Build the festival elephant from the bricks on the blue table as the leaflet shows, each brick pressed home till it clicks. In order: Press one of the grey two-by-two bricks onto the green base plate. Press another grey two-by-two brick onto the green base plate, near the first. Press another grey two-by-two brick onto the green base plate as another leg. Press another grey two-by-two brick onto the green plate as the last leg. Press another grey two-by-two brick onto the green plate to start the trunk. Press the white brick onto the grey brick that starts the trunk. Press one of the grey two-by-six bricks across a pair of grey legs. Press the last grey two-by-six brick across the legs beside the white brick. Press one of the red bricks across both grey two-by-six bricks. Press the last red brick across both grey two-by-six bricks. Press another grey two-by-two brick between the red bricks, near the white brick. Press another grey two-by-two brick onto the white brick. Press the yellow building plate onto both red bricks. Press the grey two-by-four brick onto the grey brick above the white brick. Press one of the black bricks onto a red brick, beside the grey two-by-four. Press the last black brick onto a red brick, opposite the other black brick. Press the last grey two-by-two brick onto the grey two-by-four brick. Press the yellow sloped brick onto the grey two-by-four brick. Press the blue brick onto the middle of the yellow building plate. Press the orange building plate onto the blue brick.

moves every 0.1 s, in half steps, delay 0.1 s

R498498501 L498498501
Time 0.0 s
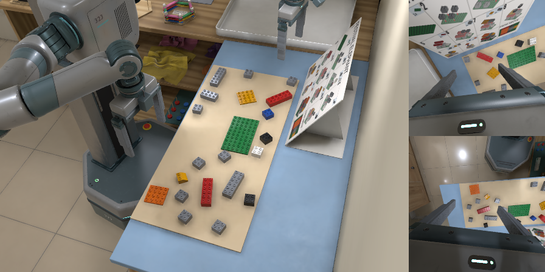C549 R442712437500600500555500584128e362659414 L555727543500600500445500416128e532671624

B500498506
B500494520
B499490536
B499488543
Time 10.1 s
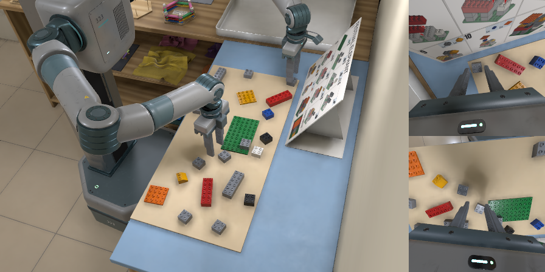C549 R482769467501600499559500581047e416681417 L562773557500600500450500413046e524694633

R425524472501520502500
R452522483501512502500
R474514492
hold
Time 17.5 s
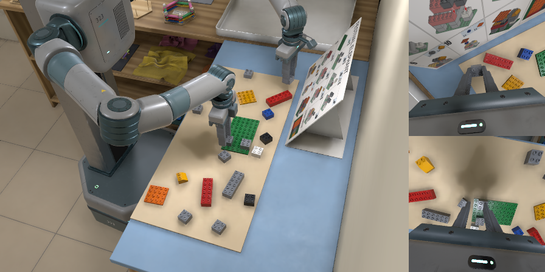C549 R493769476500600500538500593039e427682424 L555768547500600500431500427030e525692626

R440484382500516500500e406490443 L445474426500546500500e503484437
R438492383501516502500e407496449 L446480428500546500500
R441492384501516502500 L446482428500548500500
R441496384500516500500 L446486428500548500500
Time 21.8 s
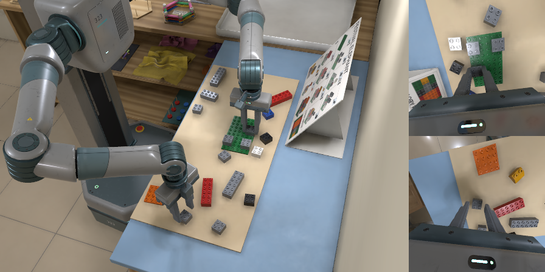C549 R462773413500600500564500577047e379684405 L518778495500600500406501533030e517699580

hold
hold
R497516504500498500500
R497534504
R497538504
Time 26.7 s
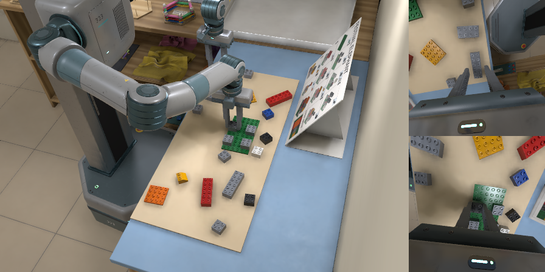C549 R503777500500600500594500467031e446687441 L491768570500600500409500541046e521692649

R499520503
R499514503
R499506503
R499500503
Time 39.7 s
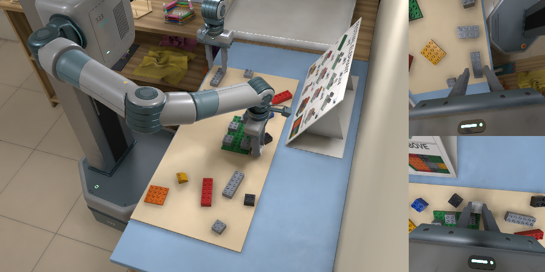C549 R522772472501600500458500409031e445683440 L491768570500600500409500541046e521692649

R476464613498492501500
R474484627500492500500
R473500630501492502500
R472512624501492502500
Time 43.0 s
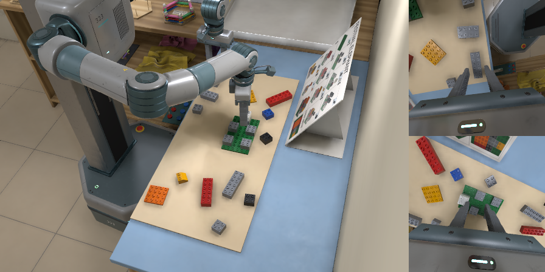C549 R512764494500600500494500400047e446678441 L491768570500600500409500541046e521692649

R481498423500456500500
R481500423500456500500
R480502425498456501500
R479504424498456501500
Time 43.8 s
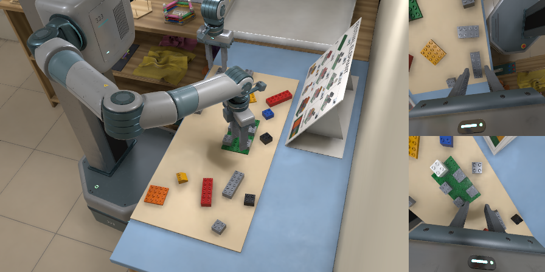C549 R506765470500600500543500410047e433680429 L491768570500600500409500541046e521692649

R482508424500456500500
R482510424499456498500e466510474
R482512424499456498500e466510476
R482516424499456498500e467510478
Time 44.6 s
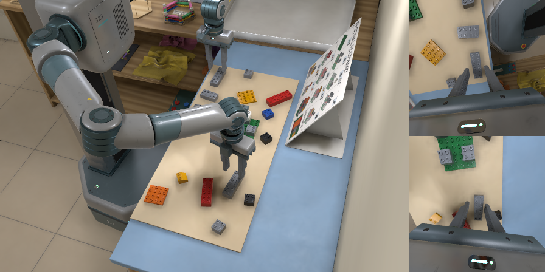C549 R501770444500600500583500444047e421684420 L491768570500600500409500541046e521692649

hold
hold
hold
hold
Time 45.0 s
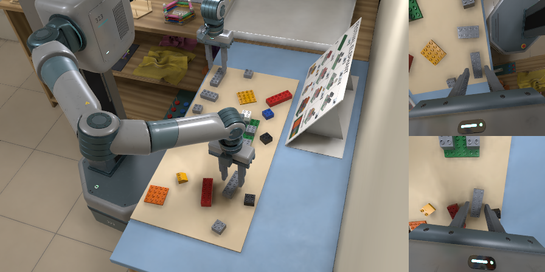C549 R500773440500600500587500451047e419686419 L491768570500600500409500541046e521692649

hold
R498516501
R497534504
R497538504
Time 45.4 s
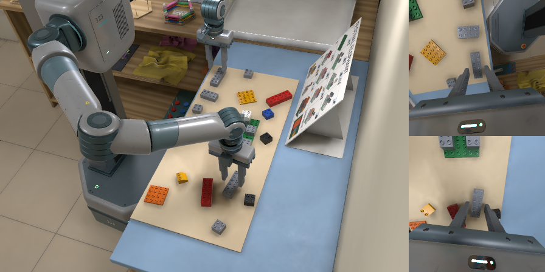C549 R500774440500600500587500451047e419686419 L491768570500600500409500541046e521692649

R499528503
hold
hold
hold
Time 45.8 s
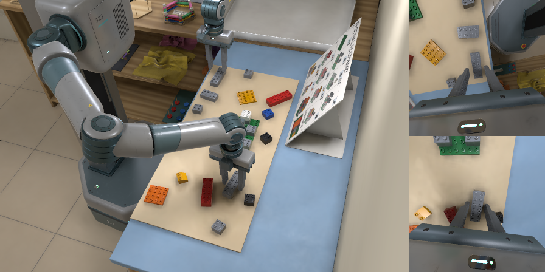C549 R500779440500600500587500451047e420689419 L491768570500600500409500541046e521692649

R496498502500500500460
R498498501500500500460
R498498501500500500462
hold
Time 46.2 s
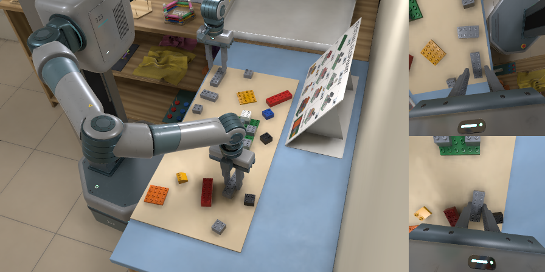C549 R500779440500600500587500451031e420689419 L491768570500600500409500541046e521692649

R497496504500498500500
R500484513500486500500
R500470524500472500500
R503466534500462500500
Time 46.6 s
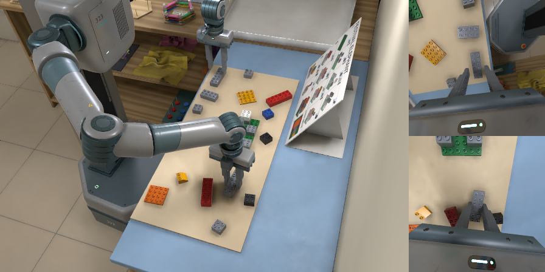C549 R500778441500600500589500455031e420689419 L491768570500600500409500541046e521692649

R503470539500456500500
R503476539500454500500
R503480539500454500500
R503482539500456500500
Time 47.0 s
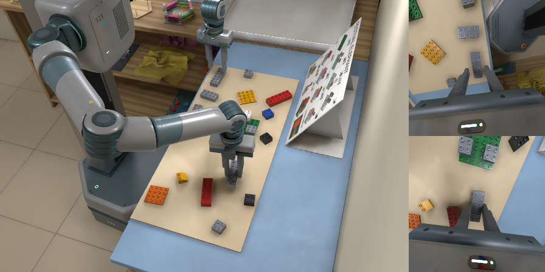C549 R501774447500600500598500479031e422686420 L491768570500600500409500541046e521692649

R504484540500456500500e519492513
R504486540500454500500e523488516
R504488540500454500500e523492516
R503488539500454500500
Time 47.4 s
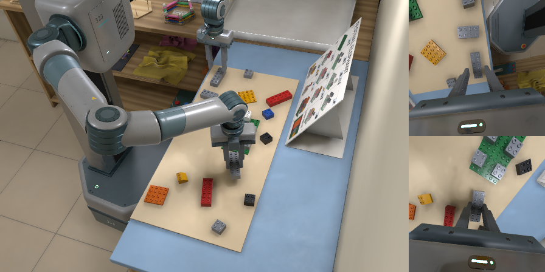C549 R502771455500600500600500509031e425684423 L491768570500600500409500541046e521692649

R504488540500454500500
R503488539500454500500
R503490539500456500500
R503490539500456500500
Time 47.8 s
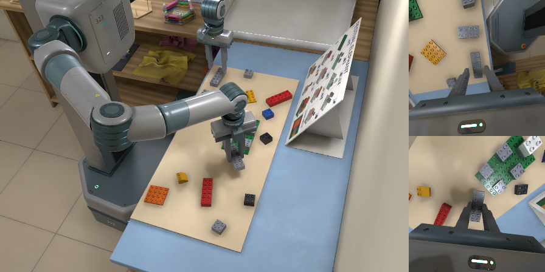C549 R502770461500600500595500533031e427684424 L491768570500600500409500541046e521692649

R504492540500456500500
R504492540500454500500
R503494539500454500500
R503494539500454500500
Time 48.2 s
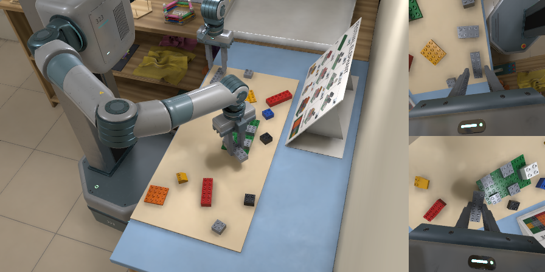C549 R503768468500600500580500559031e431683427 L491768570500600500409500541046e521692649

R503494539500454500500
R503496539500454500500
R503498539500456500500
R504500540500456500500e522502518
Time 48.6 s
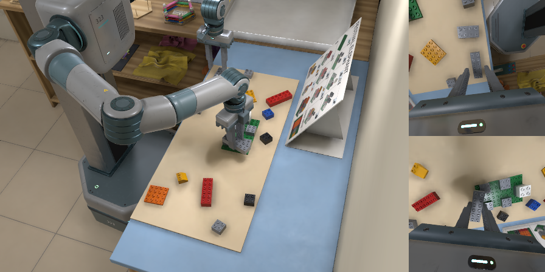C549 R504768475500600500561500579031e434683429 L491768570500600500409500541046e521692649

R503504539500456500500e523498520
R502510537500458500500e523502520
R500520533500462500500
R501520521502474499500
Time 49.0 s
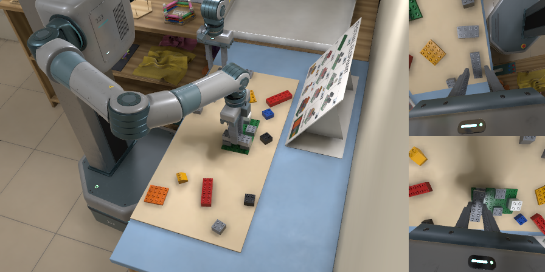C549 R505770481500600499540500592031e438684433 L491768570500600500409500541046e521692649

R499520512
R499512503
hold
hold
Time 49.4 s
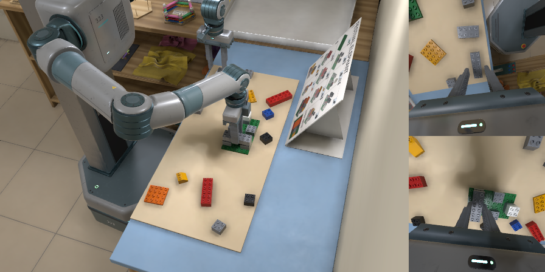C549 R505772483500600500534500594031e438685433 L491768570500600500409500541046e521692649

hold
R496502500
R491500500
hold
R494504501
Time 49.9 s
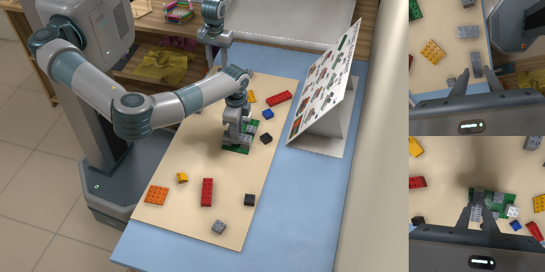C549 R505772483500600500534500594031e438685433 L491768570500600500409500541046e521692649

R497516499
R500530500
R500532500
R500528500
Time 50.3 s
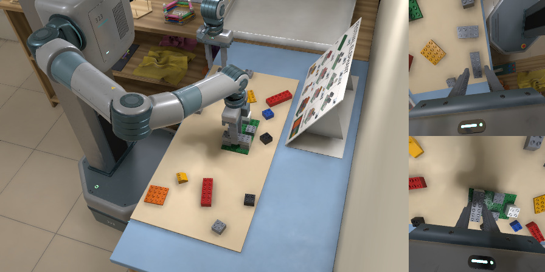C549 R505773483501600500534500594031e438686433 L491768570500600500409500541046e521692649

R499514498
R497502499
R497500499
hold
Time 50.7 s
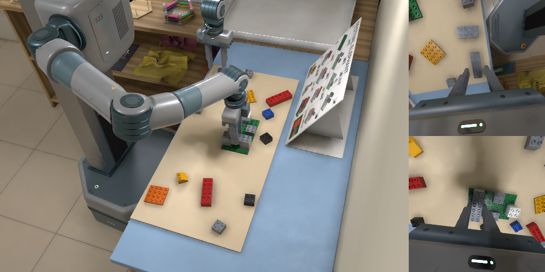C549 R505773483501600500534500594031e438686433 L491769570500600500409500541046e521692649

hold
hold
hold
L497518499
L497538499
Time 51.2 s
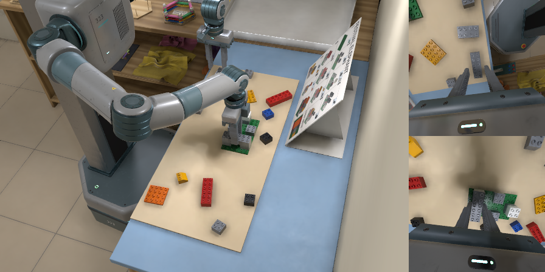C549 R505773483501600500534500594031e438686433 L491768570500600500409500541046e521692649

L497554499
L497554499e499530498
L497540499
L497526499
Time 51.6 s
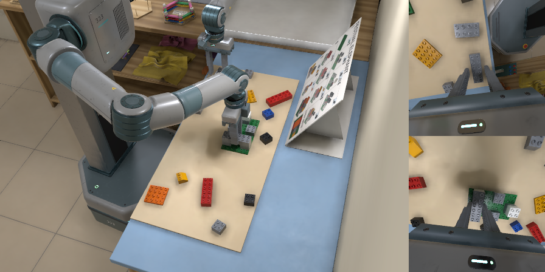C549 R505773483500600500534500594031e438686433 L491777570500600500409500541046e521697648

L497512499
hold
hold
R500500500500500500510 L497498499500500500460
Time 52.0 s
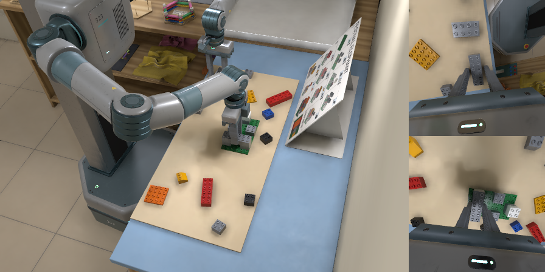C549 R505773483501600500534500594031e438686433 L491779570500600500409500541046e521699648

R500500500500500500508 L499498498500500500460
L499498498500500500465
hold
R496494500 L499494498500502500500
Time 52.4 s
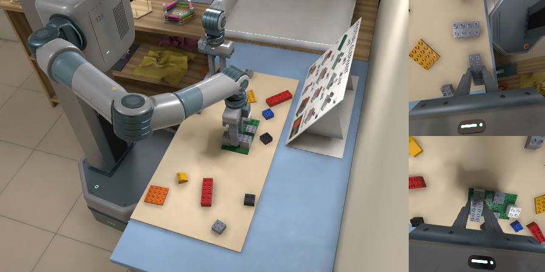C549 R505773483500600500534500594039e438686433 L491779570500600500409500541030e521699648

R496476500 L502474481500512500500
R496458497500502500500 L508450461500524500500
R489450481500514500500 L513442439500536500500
R478458462500528500500 L518446427500542500500
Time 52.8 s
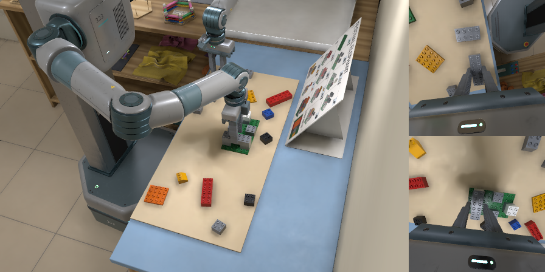C549 R505769482501600500535500594039e438684433 L492775566500600500413500549030e522697646

R468472447500540500500 L518458421500546500500
R465486441500544500508 L519466418500548500500
R465492441500546500500 L520472420499548498500
R466496443501546502500 L520476420499548498500
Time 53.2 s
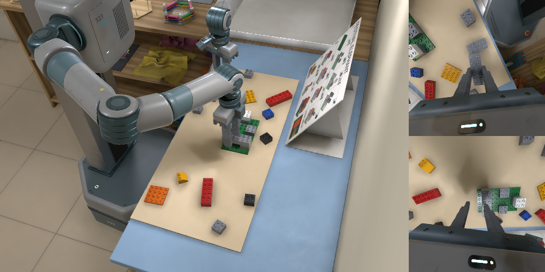C549 R500765474501600500555500584047e432681427 L496768553500600501429499571030e524691633

R466498443501546502500 L518478421497546499500
R466500443500546500500 L520478420497546499500
R465504441500544500500e456498472 L520482422497546499500e501482427
R466504443500544500500 L520484422499548498500e498488426
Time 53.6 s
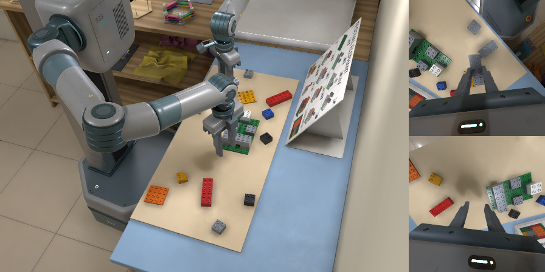C549 R495765464500600500576500565047e423681422 L499764539500600500451500587030e525689621

R466504443500544500500 L520486422499548498500e495492425
R468506442500546500500 L518488421500548500500e493498426
R468508442498546501500 L518492421500548500500e492500426
R466508443500546500500 L520494420497548499500e489502426
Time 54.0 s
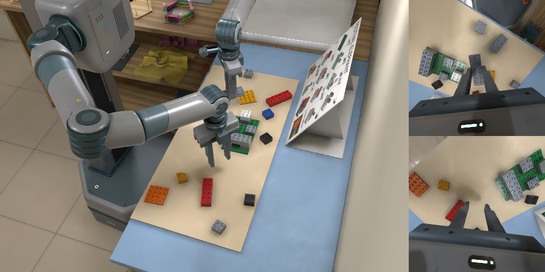C549 R489766454500600500590499543047e415681417 L503762525500600501478499598030e525687608

R466510443500544500500 L520496422497546499500e487504426
R466510443500544500500 L520498422497546499500e485506427
R467514445500544500500 L519502423499548498500e484508428
R467518445498544501500 L519510424499548498500e480512430
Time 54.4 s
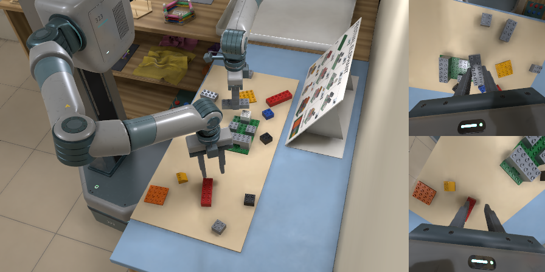C549 R483768442500600500599500514047e405682412 L507762509500600501510499600030e522687593

R470524450498540501500 L519526429497544499500e480524434
R476526458500534500500 L517540439497538499500e481528441
R485520474500522500500 L510544460497524499500
R492510488 L505540482
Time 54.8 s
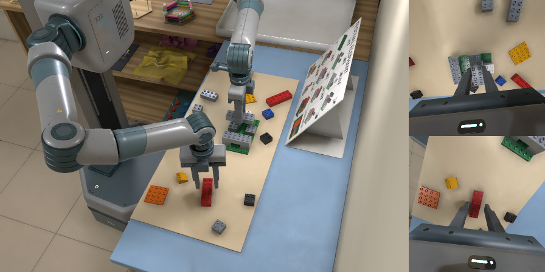C549 R479772435500600500600500495047e401683410 L510767499499600501531500595030e519689584

L501528497
L502522504
L499514503500500500500
hold
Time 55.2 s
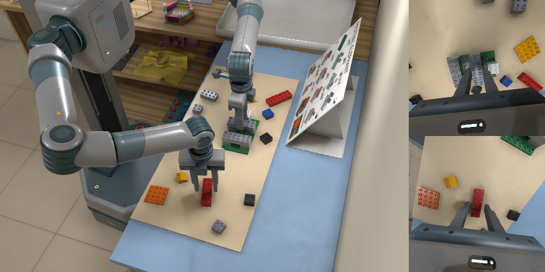C549 R478773434500600500600500492047e399685410 L510772498500600500534500594030e518693582

hold
hold
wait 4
R502498504
hold
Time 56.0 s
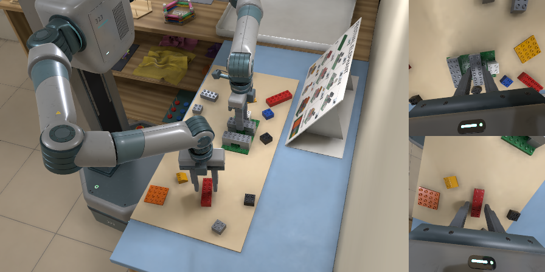C549 R478773434500600500600500492047e399685410 L510772497500600500534500594030e518693581

hold
hold
L503502501
L505500502
hold
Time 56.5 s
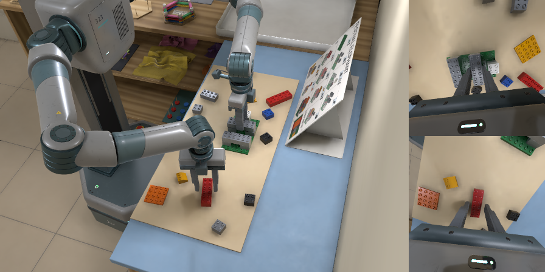C549 R479773434500600500600500492047e400685410 L510772497500600500534500594030e518693581

R499496503 L504500503
L501502502
hold
hold
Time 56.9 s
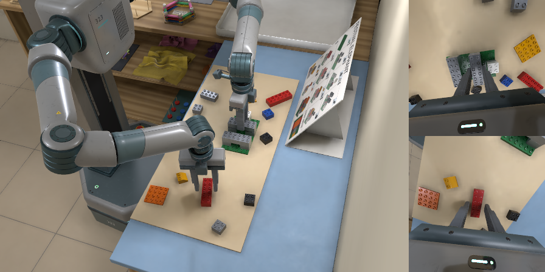C549 R479773434500600500600500492047e400685410 L511772497500600500534500594030e518693581

hold
L498496501
L498492501
hold
L498490501
L497494504
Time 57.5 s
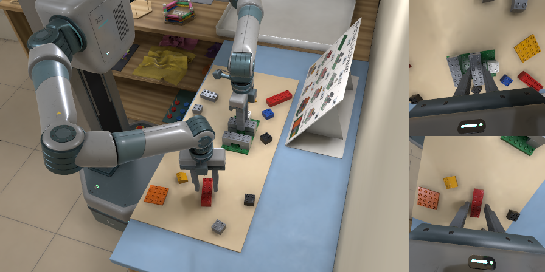C549 R479773434500600500600500492047e400685410 L511772497500600500534500594030e518693581

hold
L499500503
hold
L499500503
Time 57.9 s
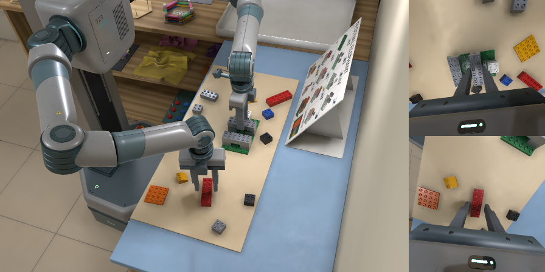C549 R479773434500600500600500492047e399684410 L511771497500600500534500594030e518693581

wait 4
L500498504
hold
hold
R499498503
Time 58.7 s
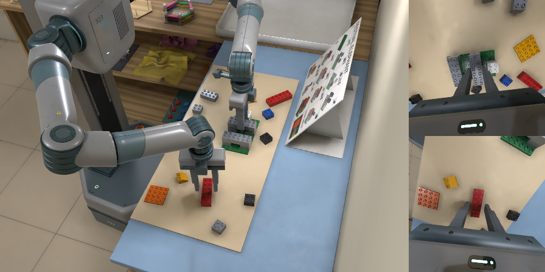C549 R479773434500600500600500492047e399684410 L511771498500600500534500594030e518693582

hold
hold
L497502504
L497506504
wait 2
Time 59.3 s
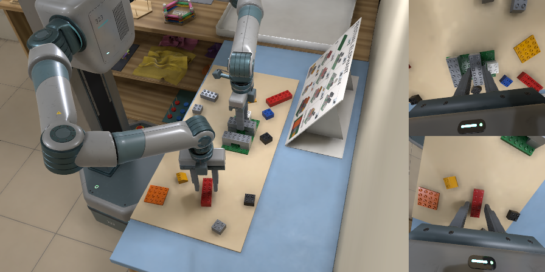C549 R479773434500600500600500492047e399685410 L511772498500600500534500594030e518693582

L499502503
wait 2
L499516503
L499530503
L499532503
L499528503
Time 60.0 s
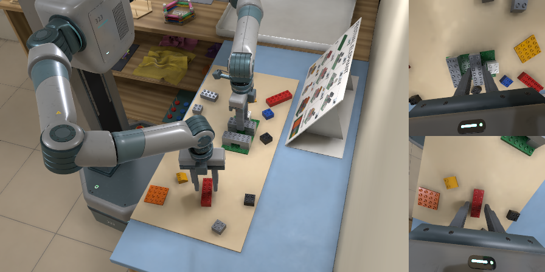C549 R478773434500600500600500492047e400685410 L511773498500600500534500594031e518694582

L500512504
L500502504
L500500504
hold
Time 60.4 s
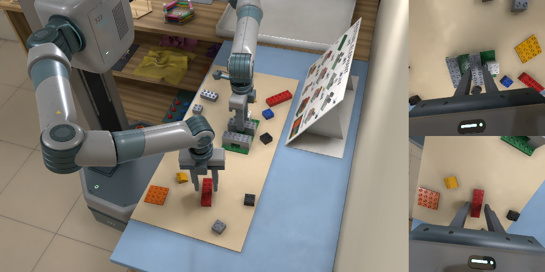C549 R479773434500600500600500492047e400685410 L511773498500600500534500594030e518694582

L499498503
hold
hold
R499516503
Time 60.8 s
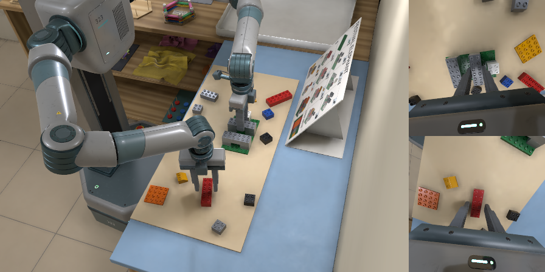C549 R479773434500600500600500492047e400685410 L511773498500600500534500594030e518694582

R498534505
R498538505
R498526505
R499510503
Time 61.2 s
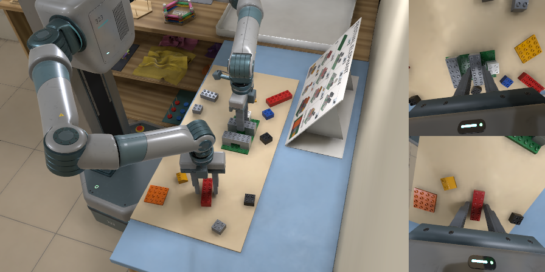C549 R479778434500600500600500492047e400687410 L511773498500600500534500594030e518694582

R499504503
hold
R499498503500500500460 L499500503500500500510
R499498503500500500460 L499500503500500500508
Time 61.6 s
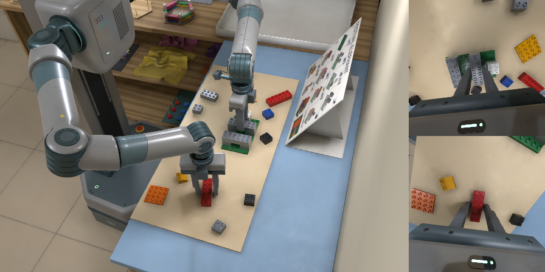C549 R479779434500600500600500492045e400688410 L511773498500600500534500594039e518694582

R499498503500500500460
R499498503500500500490 L499498503
R503494505500502500490 L497494504
R513474523500504500490 L499476503
R530450544500506500500 L503456507500498500500
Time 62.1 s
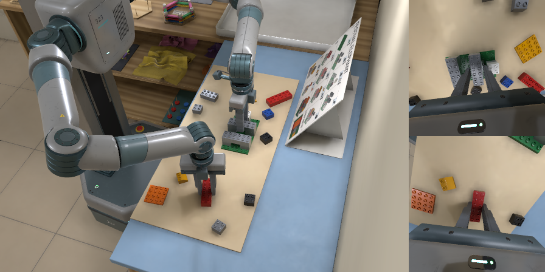C549 R479779434500600500600500492031e400688410 L511773498500600500534500594038e518694582

R547438571497510499500 L526442532500492500500e511462528
R558440590498512501500 L549440561500482500500
R567450603500514500500 L572452586500476500500
R570458606500514500500e595480550 L581464597500472500508
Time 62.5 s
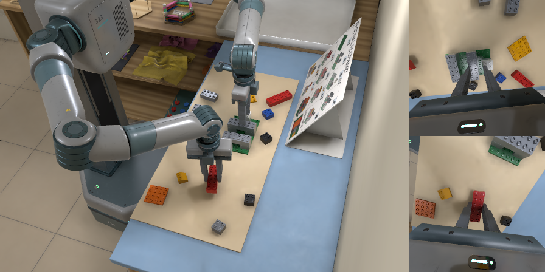C549 R485771444500600500599500487031e408684413 L514765502500600500530500595038e520689586

R572464605500514500500e598482557 L586476601500470500500
R570470606500514500500e599484564 L586480601500470500500
R571474608501516497500 L586486603500470500500
R571480608501516497500 L586490603500470500500
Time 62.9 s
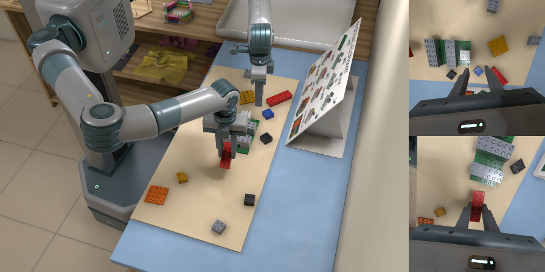C549 R498765462499600500598501478031e425680422 L529760518500600500513500599046e524686603

R571488608501516497500 L586496601500468500500
R569498602500514500500 L582502594500470500500e502502570
R555512583500512500500 L568514578502476499500
R539522559 L550520558502484499500
